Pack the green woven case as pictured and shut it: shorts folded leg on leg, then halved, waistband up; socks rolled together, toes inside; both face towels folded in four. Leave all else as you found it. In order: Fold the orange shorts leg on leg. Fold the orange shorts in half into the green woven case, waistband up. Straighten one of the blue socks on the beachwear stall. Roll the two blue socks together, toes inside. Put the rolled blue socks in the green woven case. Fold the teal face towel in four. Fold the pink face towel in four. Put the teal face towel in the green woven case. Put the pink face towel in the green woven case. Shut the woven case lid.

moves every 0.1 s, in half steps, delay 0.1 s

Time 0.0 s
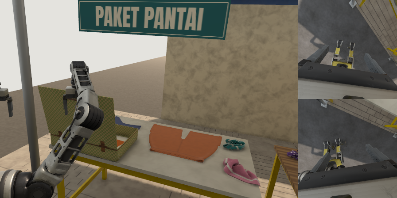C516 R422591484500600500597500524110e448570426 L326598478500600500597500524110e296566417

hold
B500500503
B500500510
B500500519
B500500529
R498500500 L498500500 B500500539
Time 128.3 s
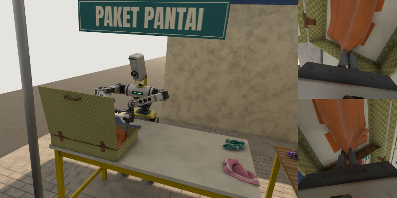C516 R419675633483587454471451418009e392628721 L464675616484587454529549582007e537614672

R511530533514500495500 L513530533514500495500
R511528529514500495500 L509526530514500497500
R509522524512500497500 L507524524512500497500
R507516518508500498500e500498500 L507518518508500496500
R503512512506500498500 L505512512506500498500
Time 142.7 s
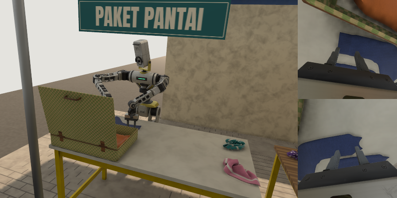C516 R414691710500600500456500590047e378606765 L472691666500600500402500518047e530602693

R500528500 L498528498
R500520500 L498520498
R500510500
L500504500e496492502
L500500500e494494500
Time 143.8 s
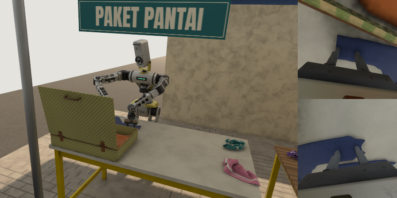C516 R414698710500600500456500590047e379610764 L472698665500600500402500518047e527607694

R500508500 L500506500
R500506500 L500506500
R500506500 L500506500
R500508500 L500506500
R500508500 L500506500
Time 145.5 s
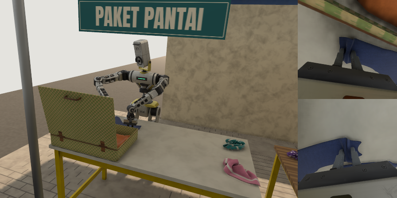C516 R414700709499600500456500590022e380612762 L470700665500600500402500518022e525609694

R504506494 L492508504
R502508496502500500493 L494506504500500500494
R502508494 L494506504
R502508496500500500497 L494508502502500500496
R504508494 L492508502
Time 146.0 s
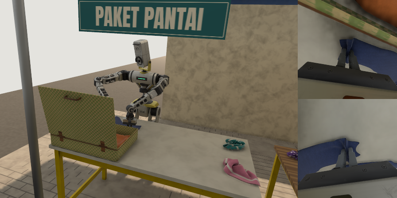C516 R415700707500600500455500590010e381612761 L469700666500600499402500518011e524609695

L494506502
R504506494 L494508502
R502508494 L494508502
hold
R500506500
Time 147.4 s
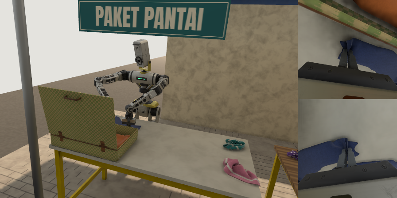C516 R416699706500600500455500590006e381612761 L467699666500600500402500518005e523609695

R503460514 L505460514
R505464516 L505464516
R507466516502500500500 L507468516
R507470518 L507470518
R507474522502502498500e496490506 L507474520500502500500e514470497
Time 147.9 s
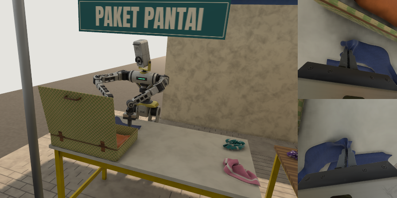C516 R417689710500600500456500590006e378607764 L469689670500600500402500518003e528601693

R509476526500504498500e489482514 L507476522500504500500e514472497
R511478531500504500500 L509478526502504500500e514472499
R513478533500504500500 L511478531502504500500e516474499
R512482535500504500500 L511482533500504500500
R512486537500504500500 L509486532500504500500
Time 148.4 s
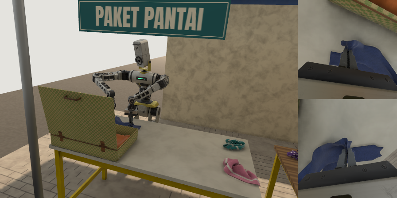C516 R420682717500600500459500591006e375603768 L471682677500600500402500521003e532593692

R514492537 L509492530500504500500
R514500537502502500500 L509498532
R512508537 L511506533
R512512537 L511512531
R514516535 L511516531
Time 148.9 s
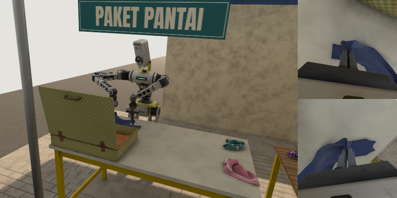C516 R424681727500600501461500592006e373602773 L473681686500600500403500523003e536590692

R512518535 L509520530
R511522533 L509522530
R511524529 L509524528
R511528527 L511528527
R511530527 L509532526e508528496
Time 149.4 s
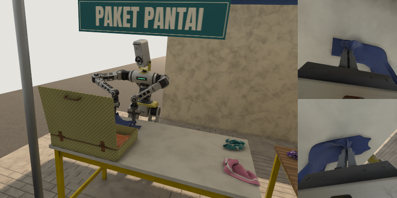C516 R427686736500600501461499592006e372606775 L476686694500600500403500523003e536591692

R507532522 L507534522e502530498
R505534516e502516498 L507534516e498524500
R503534512e504514494 L504532510e496520498
R504526506 L502526506
R502522504 L502524506
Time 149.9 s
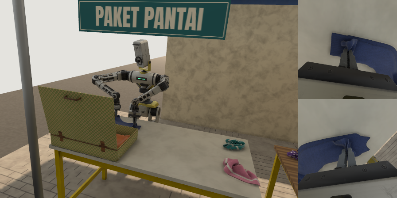C516 R429695741500600501461499592006e373610775 L478695699500600500403500523003e536597692

R500516502 L500516502e504520500
R500510500
hold
hold
hold
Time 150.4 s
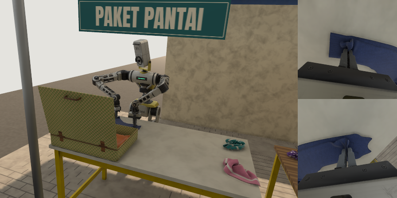C516 R429699742500600501461499592006e374612774 L478698699500600500403500523003e536601692

hold
R498500504500500500505 L504502500500500500510
R498500506498500500513 L506502498500500500515
R496500508 L508500498
R496500510500500500512 L510500498500500500512
R495500512 L512500497
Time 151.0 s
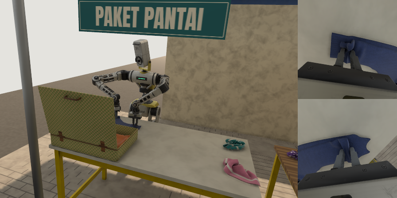C516 R428698743500600500461500592030e373612776 L479699699500600500403500523030e537601692

R495500512500500500512 L512500497500500500513
R493500512 L512500497
R495500512500500500509 L512500497500500500508e518506499
R495500512 L510500496
R496500508500500500504 L508502496500500500505
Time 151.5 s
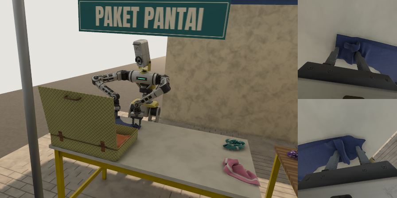C516 R427699746500600500461500592052e372612779 L483699698500600500403500523051e540601691

R496500506 L506502498
L506502498
R500500502 L504500500
hold
hold
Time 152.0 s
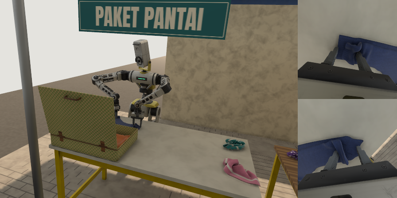C516 R427698747500600500461500592056e371611781 L484699698500600500403500523056e542601691

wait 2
R500480500 L500480500500500500504
R500458500500500500504 L498458500500500500512
R500438500 L498436498
R500430500500498502500e494462508 L498426498500502500504
R500434498500488502500 L502432498500508502500
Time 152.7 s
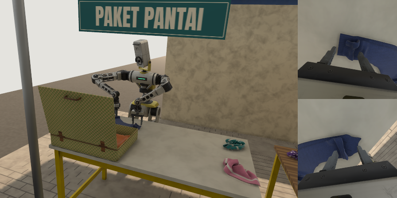C516 R427691747500600500461500592060e370608783 L484691698500600500403500523068e544597691

R502446498500478500500 L504448498498514504500
R504452494500470500500 L508456494498518506500
R505454488500466500500 L512458491496520508505
R507458484502466500500 L523460487496520508500e542474510
R509460480502466500500 L529464485496522508500e549474512
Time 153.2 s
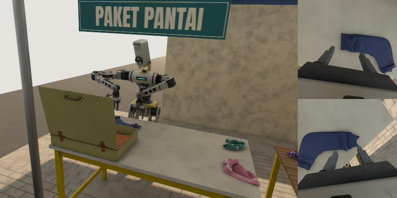C516 R427675746500600499442501582060e369600784 L486676696495600498407496536077e553588692

R511462476500466500500 L535466484496522508500
R511462474500468500500 L539468480496522508505
R511466470500468500500 L547470478496520508500
R514470467500466500500e513476469 L551472476498520508500
R518474463500466500500 L557476475498520508500
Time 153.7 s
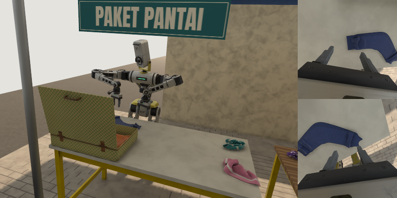C516 R430665740500600500420500560060e371595778 L495667692487599495416491554082e569584697

R518478459500466500500 L563480471496520506505
R518482457500466500500 L569484469496522506500
R518484457500468500500 L571486469496522508500
R518488459500472500500 L567492471496518508500
R518494463500476500500 L559496473496516506503
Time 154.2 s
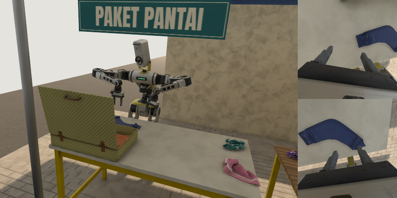C516 R435659729500600500405500532060e376591768 L513661684478598495429488570087e590587708

R513498471500482500500 L547498478498512502500
R509500478500486500500 L535498486500508502500
L518498493
hold
R500500500
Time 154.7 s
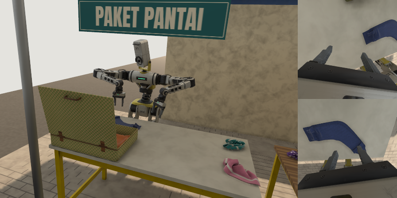C516 R438658722500600500401500517060e379591762 L524660679474597496437486576090e600591715

hold
R500500498500498500500
R504500496500492500500
R508502494500484500500
R512504493500474500500
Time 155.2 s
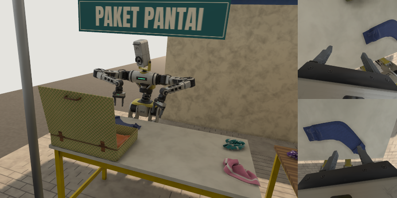C516 R438658721500600500401500514060e380591762 L524660679475597496437486576090e599591715

R516506491500468500500
R519506489500464500500e513496483
R519506487500464500500 Le498492500
R519504487498464500500
R517504489498464500497
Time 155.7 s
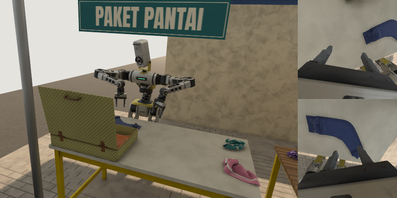C516 R442660719500600500401500485060e383591757 L524660679475597496437486576090e599590715

R517506489500464500500
R519506489500464500500
R519506489500462500500
R517506489500462500500
R516506491500464500500
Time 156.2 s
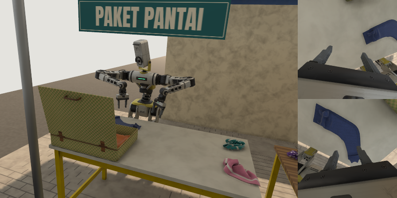C516 R447661715500600500412500452057e387592753 L524660679475597496437486576090e599589715

R519506489500464500500
R519506489500464500500e519496483
R517506489500464500500e517498485
R516506491500464500500
R518506491500464500500
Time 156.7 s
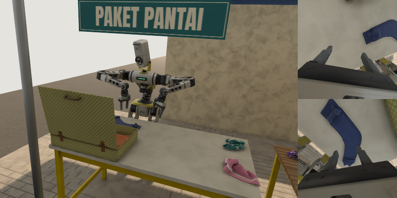C516 R452663712500600500433500425057e391593749 L524660679475597496437486576090e599589715

R519506489500464500500
R517506489498464500500
R516506491498464500500
R516506491500464500500
R518508491500464500500
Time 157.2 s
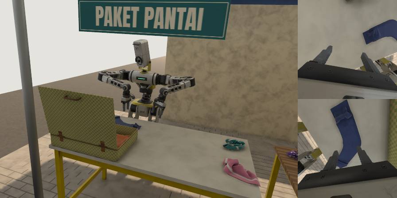C516 R456664710500600499462499407057e395595745 L524660679475597496437486576090e599589715

R518508491500464500497
R516506491500464500497e517500489
R516504491500464500500e517498489
R516504491500464500500e517498489
R516506493500466500500
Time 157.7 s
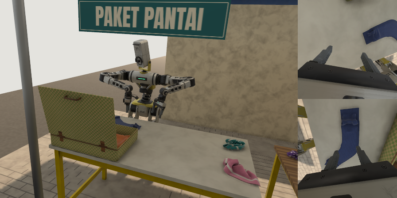C516 R461666707500600500496500400054e400596742 L524660679475597496437487576090e599589715

R510504494500478500500
hold
hold
hold
R506502496500486500500
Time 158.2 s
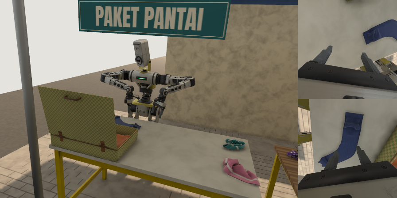C516 R463667706500600500513500401054e402596740 L524660679475597496437486576090e599589715

R512504493500470500500
R516506491500464500500
R516506491500462500500
R516504491500462500500
R516504491500464500500
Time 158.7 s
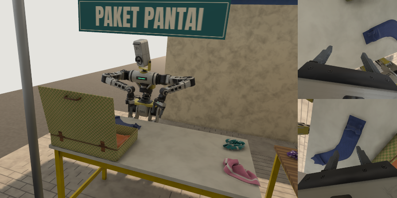C516 R466668704500600500537500407054e405597738 L524660679475597496437487576090e599589715

R516506491498464500500
R514506491498464500500
R516506493500464500500
R516506493500464500500
R516508493500464500500
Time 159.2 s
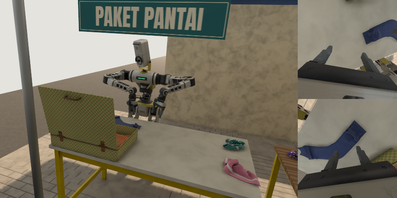C516 R471669702500600500566500425054e409599736 L524660679475597496437487576090e599589715

R516508491500464500500e516500493
R516508491500464500500e520500491
R516508493500462500500e518504493
R516510493500464500500e518504493
R518512493500464500500e520508493
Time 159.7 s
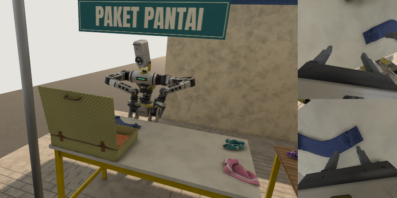C516 R475672700500600500588500452054e414600734 L524660679475597496437487576090e599590715

R518514493500468500500
R518518493500472500500
R518530493500484500500
R520542493
R520556493498500500500
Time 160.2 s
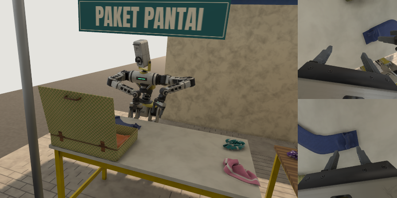C516 R480677698500600500597500476054e420604732 L524660679475597496437487576090e599590715

R518566495
R518566495
R514558495
R512544495e522522501
R508530496e516512501
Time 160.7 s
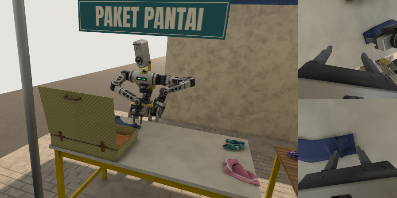C516 R485693696500600500597500476054e427614732 L524660679475597496437487576090e599590715

R504516498
hold
hold
hold
R496500502502500502500
R494502502502500506497
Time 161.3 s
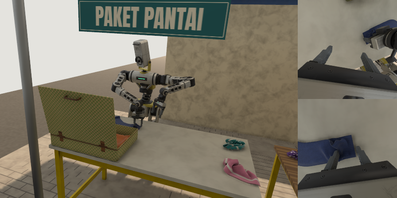C516 R486697696500600499597500476054e429616732 L524660679475597496437486576090e599589715

R492502502502500508500
R492502504502500508496
R492502504502500506500
R492502504502498506500
R494500502502498504500
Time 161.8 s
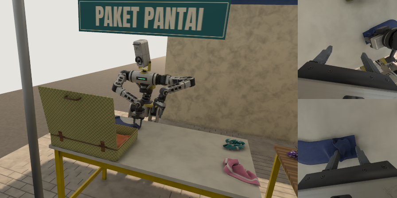C516 R484697697494600501597506476050e431616732 L524660679475597496437486576090e599589715

R500500500502500502500
hold
hold
hold
R498504500
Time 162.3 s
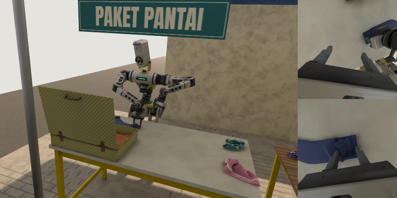C516 R484698697492600502597509477050e432616732 L524660679475597496437486576090e599589715

R498506500
R498508500
R500508500
R500508500
R500508500
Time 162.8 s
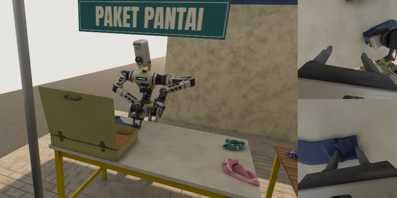C516 R483699697492600502597509477050e432616732 L524660679475597496437486576090e599589715

R500510502
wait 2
R500506502
hold
R500508502500500502494
R498506502
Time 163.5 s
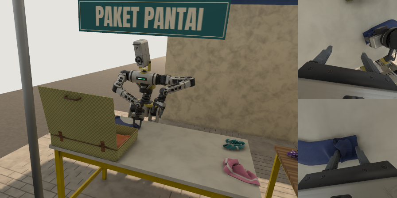C516 R483699697492600502597508477050e432617732 L524660679475597496437487576090e599589715

R498506502502500502488
R496506502
R496506502500500500490
R494506502500500500490
R494506502502500502496
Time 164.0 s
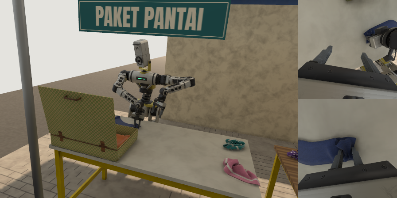C516 R483700697492600502597508477028e432617732 L524660679475597496437486576090e599589715

R494506502
R496506502500500502492
R494506502
R494508502500500500494
hold
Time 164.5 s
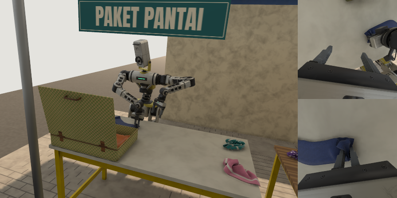C516 R483700697492600502597508477017e431617732 L524660679475597496437487576090e599589715

R496508502502500500494
R494506502502500500494
hold
R494508502
hold
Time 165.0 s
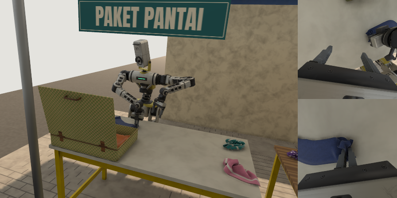C516 R482700697492600502597508477008e430617732 L524660679475597496437486576090e599589715

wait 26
R496510502
R496508502
hold
hold
hold
hold
hold
hold
hold
hold
hold
hold
hold
hold
hold
hold
hold
hold
hold
hold
hold
hold
hold
hold
hold
hold
hold
R490498504500502500500
R484488505
R478472505500504498500
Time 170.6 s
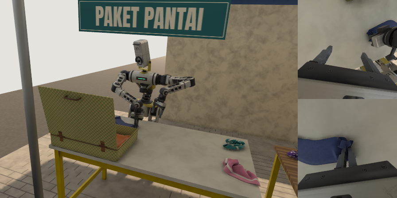C516 R481699698493600502597508477008e429617732 L524660679475597496437486576090e599589715

R474458507498504496500
R472452509498504496500
R470454509500504496500
R470454507500506496500
R472456507498504496500
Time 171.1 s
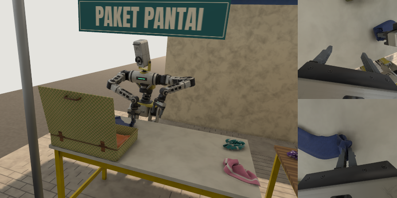C516 R473688699496600501596504473008e418610734 L524660679475597496437486576090e599589715

R476460507498504496500
R480466507e474476509
R484476505500502498500e480476507
R488482503500502498500e486486505
hold
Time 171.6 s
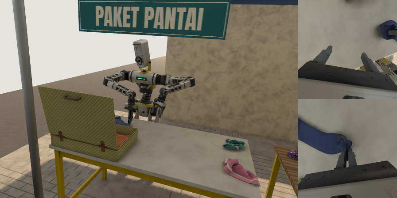C516 R468679701499600500595501470008e409603736 L524660679475597496437486576090e599589715

hold
hold
R500500500
R498498500
R492488504
R482476507500502500500
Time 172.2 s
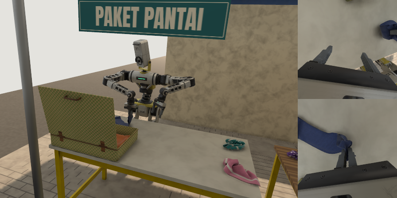C516 R467678701499600500595501470008e408603737 L524660679475597496437486576090e599589715

R469464511500504500500
R463452514500506500500
R461446514502506498500
R461446514502506500500
R461446514500506500500
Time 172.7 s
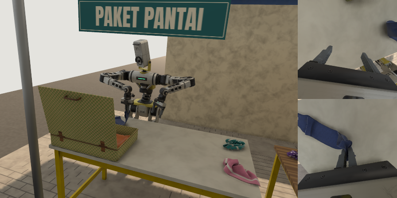C516 R458666705500600500594500465008e400597742 L524660679475597496437486576090e599589715

R463444512500506500500e467464529
R465444512502506500500
R467442513502506500500
R469442511500506500500
R472440509500506500500
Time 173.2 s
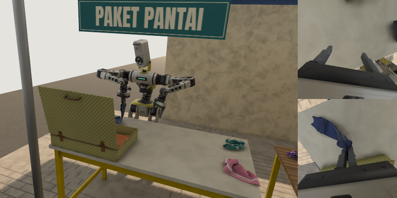C516 R449650708500600500592500460008e391589749 L524660679475597496437486576090e599589715

R472438509500508500500
R472436509500508500500
R472430507500508500500e489462526
R472426505502508500500
R470426505502508500500
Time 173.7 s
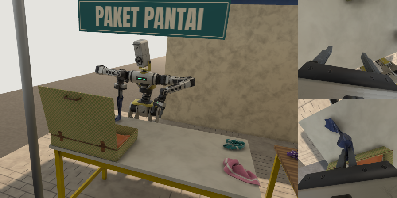C516 R441633710500600500589500454008e386581756 L524660679475597496437486576090e599589715

R472428505500508500500
R474428503500508500500
R476430501500508500500
R478436499500508500500e503472512
R482442497500508500500e506472510
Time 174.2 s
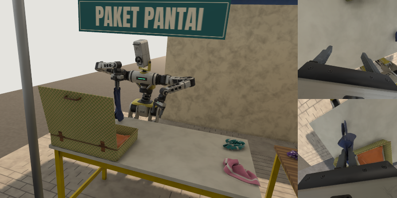C516 R434613711501600500585499448008e385574762 L524660679475597496437486576090e599589715

R486450495500508502500e508478504
R490458496500508500500e508482502
R494466494498516498500
R496470492496522496500
R496472490492524494500
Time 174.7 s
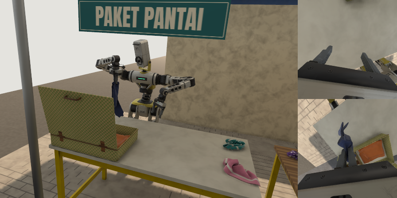C516 R431601710501600499579498439008e386568764 L524660679475597496437486576090e599589715

R496472490492526494500
R496472490492526494500
R498474490492526494500
R496476490492526494500
R496476490492526494500
